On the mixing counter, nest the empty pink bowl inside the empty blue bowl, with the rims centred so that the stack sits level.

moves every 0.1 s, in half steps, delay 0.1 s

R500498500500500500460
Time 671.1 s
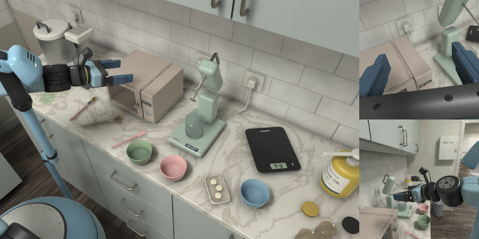C547 R449650453582526551553496416094e308616365

R494482500503502497460
R481458501509504490460
R472438501514510486460
R468430501516516487465
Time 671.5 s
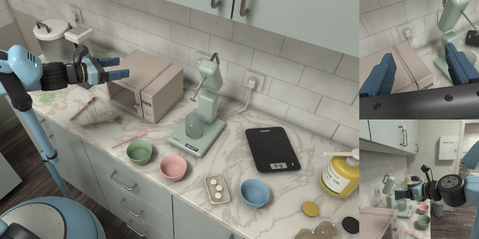C547 R445643454585518549550497413066e304618363

R475426491520518490500
R469426493521520493500
R468422490521520498500
R474418480520522507500
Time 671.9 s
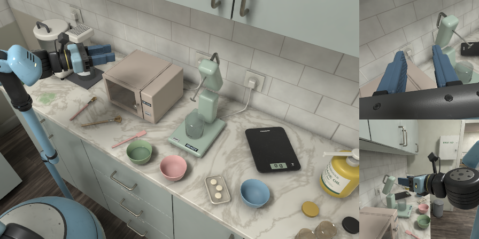C547 R439627451592508538537508408040e310608349

R475414476519520514500
R481416465516518522500
R486420456513518527500
R499428446511518530500
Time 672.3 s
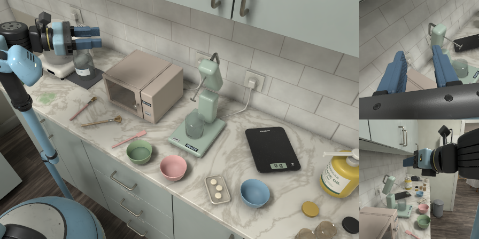C547 R435610444595518526521524405040e324595333

R514442436509516531500
R530456427509514533500
R543470421509514533500
R554486417507514532500
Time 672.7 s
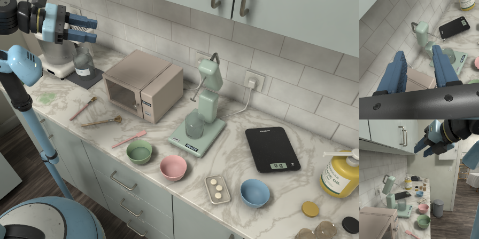C547 R440600429590539518504534406040e338587320

R563504417506514530500
R569518421505512528500
R572530429501508523500e536488476
R574540434497504514500e537488476
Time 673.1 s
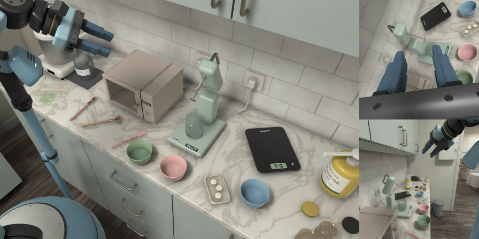C547 R454604412582557513489536407040e345585314

R574554443496500510500e530492483
R570562449493498509500
R565572458492496508500
R558582463494496507500
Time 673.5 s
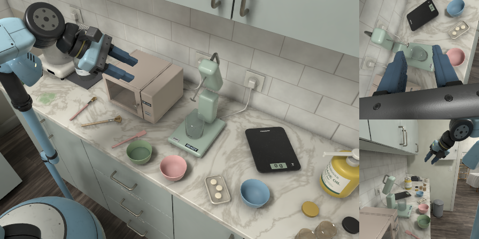C547 R469618401577563511488531406040e351583311

R548588469494496507500
R540594472493496509500
R533598475493496509500
R527602478493498509500
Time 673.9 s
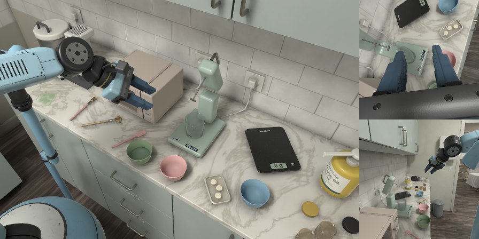C547 R479638395573568510489526404040e357582313

R519602479494498507500
R518604480494496507500
R513602479494496507500
R511604480494498507500
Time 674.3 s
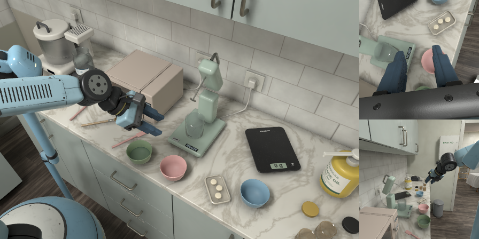C547 R483661390569572509490521403040e364580316

R509604479496498506500
R509604479496498506500
R507596480498498505500
R506586482
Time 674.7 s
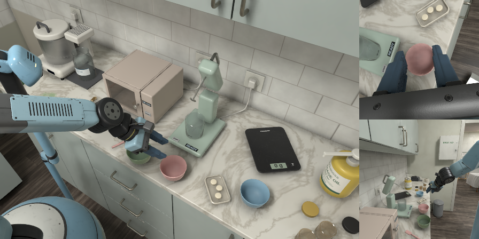C547 R485683386566575508491518402040e375579320

R506574484499498503500
R508566488
R509560490498500501500
R508556492498500501500
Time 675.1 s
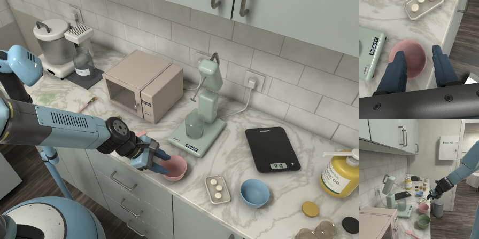C547 R486698383565576508491517402040e388579322

R509548496
R508538499
R507524501
hold
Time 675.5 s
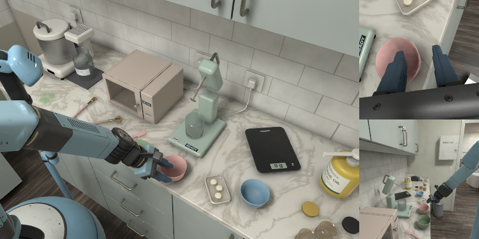C547 R488707382564576507491517402040e399580324

hold
hold
hold
hold
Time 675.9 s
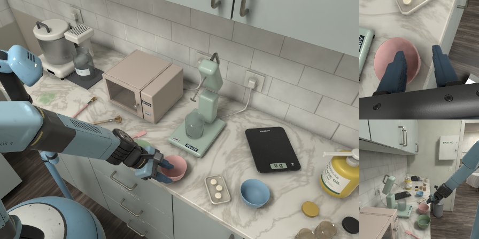C547 R488707382564576507491517402040e399580324

R500496500
R500494500
hold
hold
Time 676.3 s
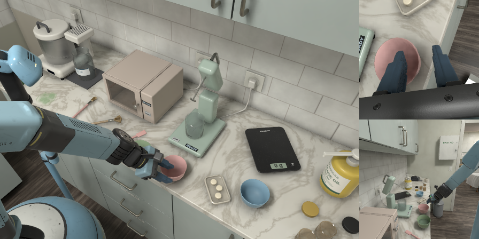C547 R488707382564576507491517402040e398580324

R501502502
R505514507
R511528511
R514534512
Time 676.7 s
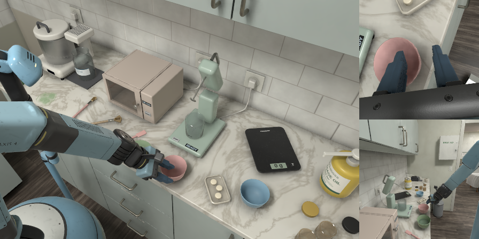C547 R490710383564576507491517402040e404581324

R513532510
R509524507
R506514504
R503506501
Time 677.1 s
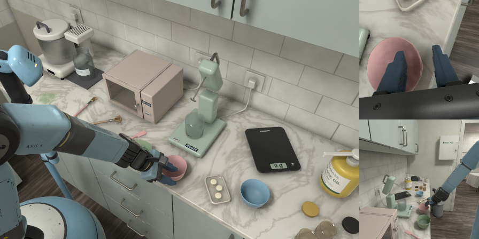C547 R492716385564576507491517402040e413583326

hold
hold
hold
R498498501500500500460
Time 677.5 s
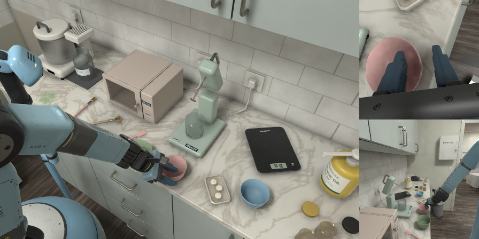C547 R492716385564576507491517402040e414583326

hold
hold
hold
hold
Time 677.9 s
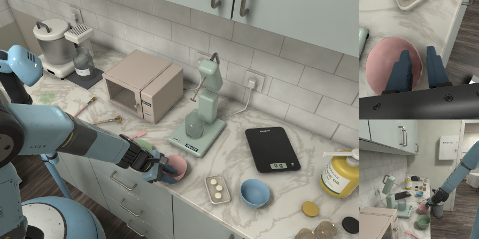C547 R492716385564576507491517402016e414583326

hold
hold
R500498500
R502488499
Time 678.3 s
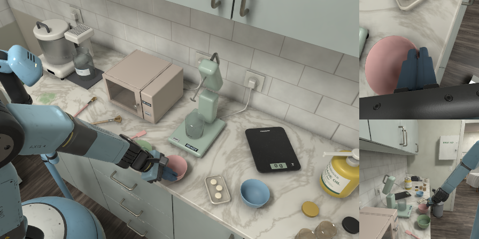C547 R492716385564576507491517402005e414583326

R504472498
R515454494500502500500
R531440487500506500500
R556436479500510500500
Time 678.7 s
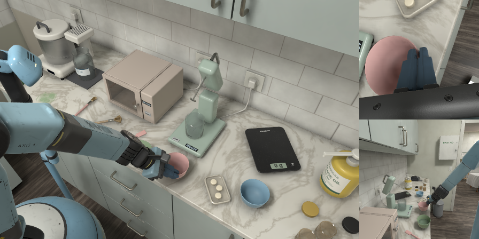C547 R495708383564576506489517402005e406582324

R577440472500514500500
R593450463500518500500
R599460461500520500500
R602470459499522498500
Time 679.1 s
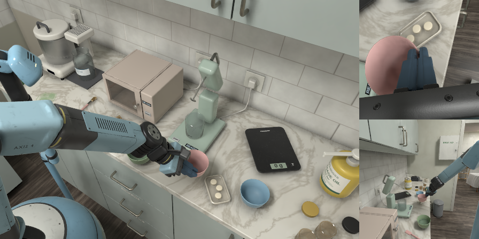C547 R514698376564577498477517404005e410582322

R604480459499522498500
R605486460499520498500
R606492458500520500500
R604500459500520500500
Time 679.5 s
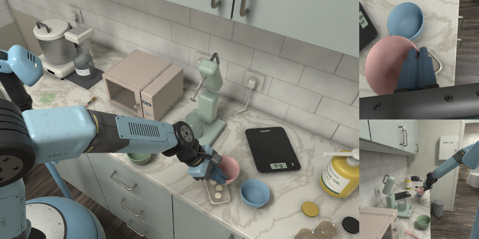C547 R537695367563577488463516409005e425587320

R605508460501518497500
R590518467501516497500
R562530476499512498500
R534528488
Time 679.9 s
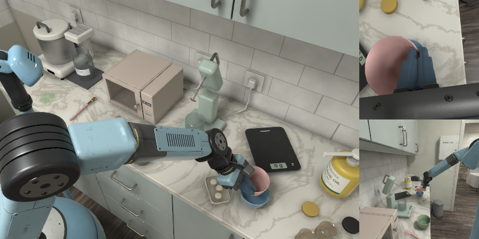C547 R555699360561576481452517414005e441594319

hold
hold
R498496501
hold
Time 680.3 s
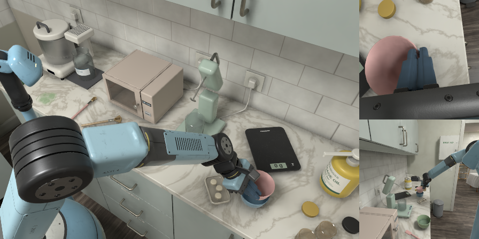C547 R557701359562576480452517414005e443595320

R498500501
R498504501
R499508503498500501500
R497508503
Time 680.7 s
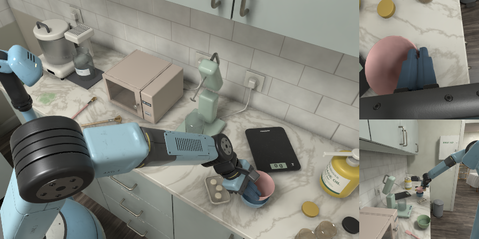C547 R557703359562576480452516414005e444595320

R497508503
R498508501
R499510503498500501500
R497508503
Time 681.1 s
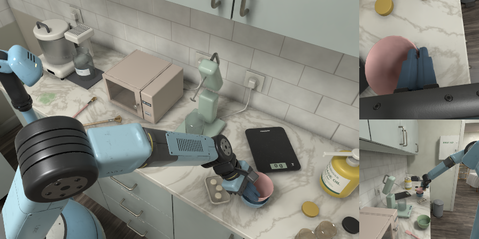C547 R557705360561576479452515414005e445596321

R499508503
R498510501
R498510501
R498508501
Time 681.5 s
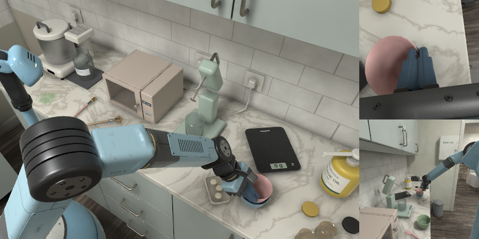C547 R556707360561576479452515414005e447597321

R499508503
R499508503
R500508500
R500508500
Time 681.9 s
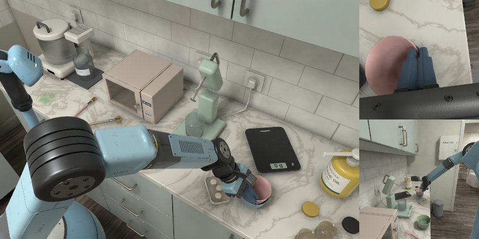C547 R556710360561576479452515414005e448598322

R500510500
R498510501
R500498500
hold
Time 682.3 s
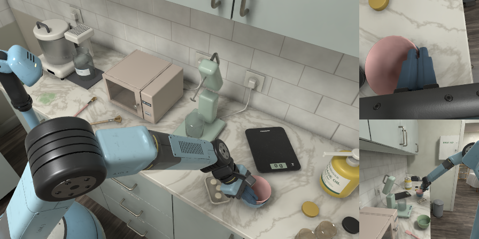C547 R556710360562576479452515414005e448598322

hold
hold
hold
hold
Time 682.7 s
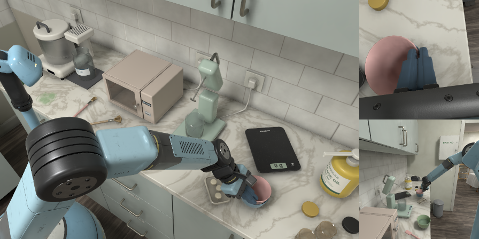C547 R556710360561576479452515414005e448598322

R500498500500500500536
hold
hold
hold
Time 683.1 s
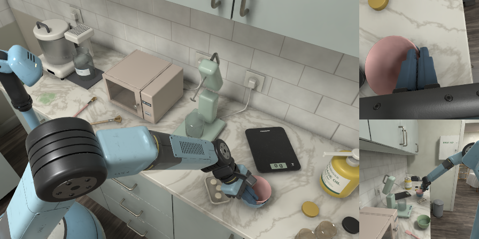C547 R556711360561576479452515414015e448598322

hold
R498496501
hold
hold
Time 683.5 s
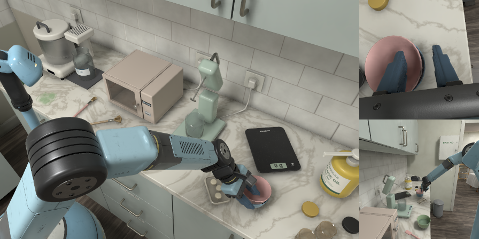C547 R556710360561576479452515414041e448598322

R498496501
R492482501
R486464504
R474438506
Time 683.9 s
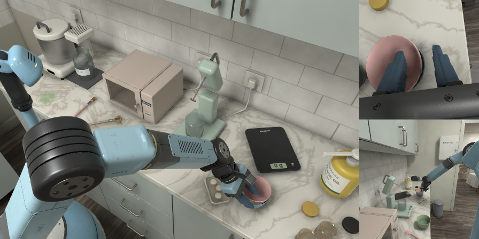C547 R555707360561576479452515414041e445596321

R463422509
R454414510
R454420510
R461434510
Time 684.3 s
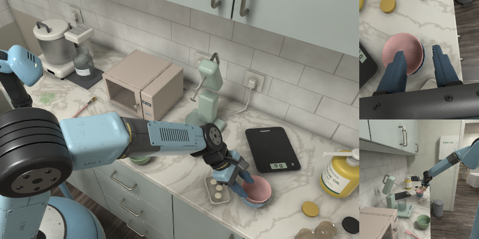C547 R546690362561576479452515414041e431589320

R470452511
R484474504
hold
hold
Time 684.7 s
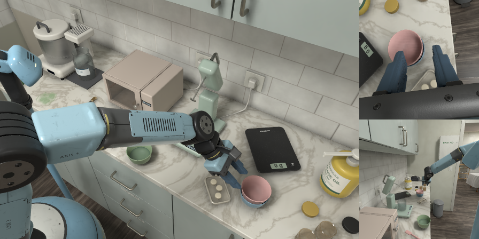C547 R542684363561576479452515414041e426587320

hold
hold
hold
R498496501
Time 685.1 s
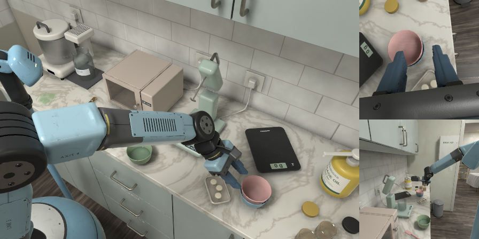C547 R542684363561576479452515414041e426587320

hold
hold
hold
hold
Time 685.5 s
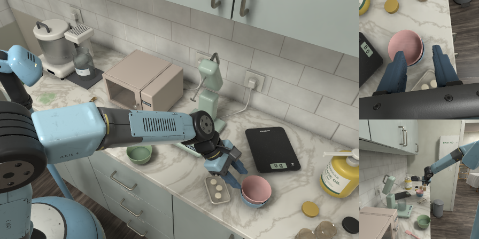C547 R542684363561576479452515414041e426587320

hold
hold
hold
hold
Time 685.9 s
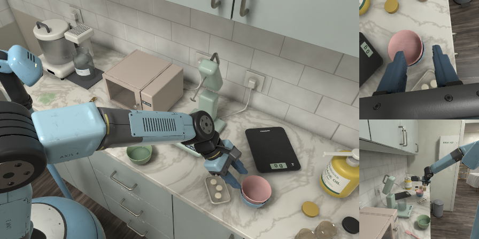C547 R542684363561576479452515414041e426587320

hold
hold
hold
hold
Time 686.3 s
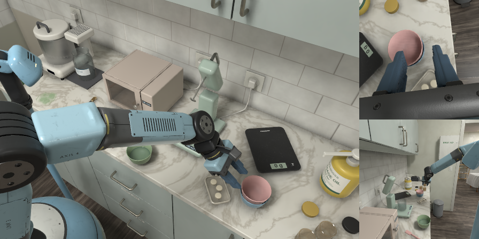C547 R542684363561576479452515414041e426587320

done
